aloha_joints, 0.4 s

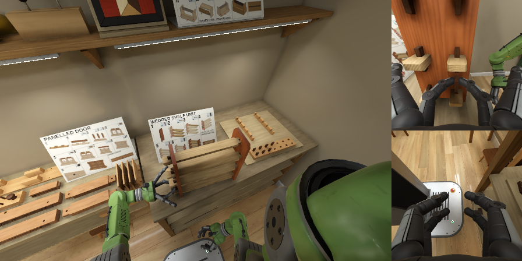R joints 36 -27 31 33 62 -85 -35, 183 -94 644, 0 71 -71, 100 0 0, 30, tips 18 -23 146, 18 23 146, -18 23 146, -18 -23 146. L joints 8 -2 24 44 121 -116 13, 428 -5 906, 0 -100 -9, -100 0 -1, 126, tips 18 102 130, 18 -101 130, -18 -10 146, -18 10 146. Torso joints 817. Base. Head -18 48. Camera 107 -24 1662, 64 -21 -74, -31 -95 0
[0.136, -0.041, 0.414, 0.761, 2.105, -2.025, 0.219, 1.00, 0.018, 0.102, 0.130, 0.018, -0.101, 0.130, -0.018, -0.010, 0.146, -0.018, 0.010, 0.146, 0.624, -0.468, 0.542, 0.569, 1.075, -1.478, -0.605, 0.24, 0.018, -0.023, 0.146, 0.018, 0.023, 0.146, -0.018, 0.023, 0.146, -0.018, -0.023, 0.146, 0.817, 0.000, 0.000, 0.000, -0.315, 0.836]

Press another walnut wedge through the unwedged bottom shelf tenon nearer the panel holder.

[0.108, -0.075, 0.440, 0.808, 2.009, -1.952, 0.223, 1.00, 0.018, 0.101, 0.130, 0.018, -0.101, 0.130, -0.018, 0.003, 0.140, -0.018, -0.005, 0.139, 0.624, -0.468, 0.541, 0.569, 1.075, -1.478, -0.605, 0.23, 0.018, -0.024, 0.146, 0.018, 0.022, 0.146, -0.018, 0.022, 0.146, -0.018, -0.024, 0.146, 0.817, 0.000, 0.000, 0.000, -0.315, 0.837]
